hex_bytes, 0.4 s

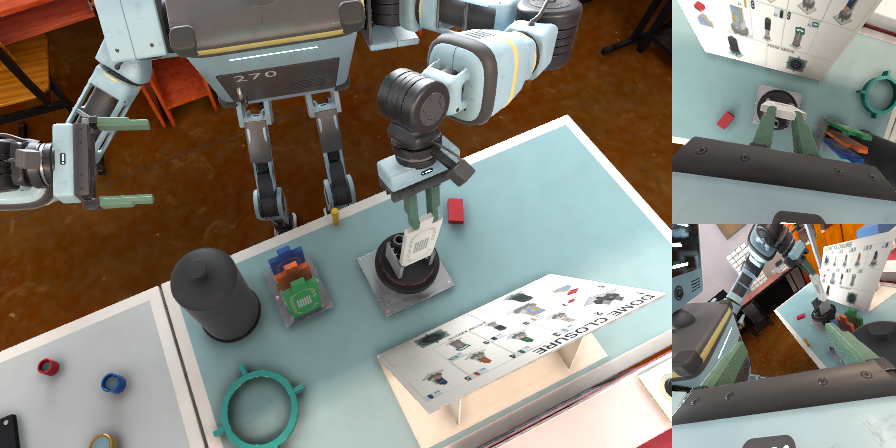R -329 602 434, 96 23 18, 10 31 -95, 110. L 108 677 366, 14 94 -32, -91 0 -41, 23. Base. Camera 951, -4 88 46, 100 5 0

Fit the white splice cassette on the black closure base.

80080080080080080000076C7FC99D800800800FFF800800800
